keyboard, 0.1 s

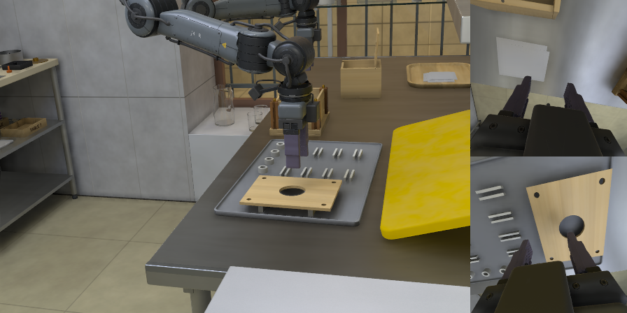R 99 436 1179, 0 100 0, -32 0 -95, 62. L 208 408 1951, 0 100 0, -25 0 -97, 58. Base. Camera 523, -2 34 94, 100 7 0

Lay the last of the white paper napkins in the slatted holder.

L> d3 f6 w18
